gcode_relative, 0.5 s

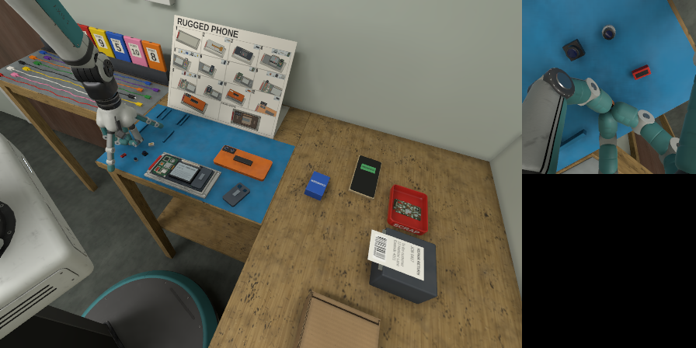R 377 319 19, -1 0 -100, -31 95 0, 4, tips 0 -10 133, 106 -34 135, 7 8 134, -7 7 134, -105 -34 136. Base. Camera 235 -355 604, 47 40 -79, 69 -72 4

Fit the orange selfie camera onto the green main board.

G91 G1 X-0.2 Y-0.5 Z4.2 A0.0 B0.0 C0.0 S0.0
M100 (index) -6.4 2.7 5.0
M100 (little) 5.5 1.3 2.7
